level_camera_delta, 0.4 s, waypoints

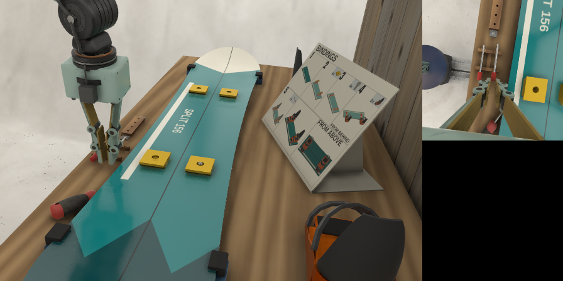R -221 473 825, 2 99 12, 99 0 -17, 12. Base. Camera 483, 3 46 89, 100 -7 0

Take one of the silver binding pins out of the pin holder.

R502470526500543503488 B500500500
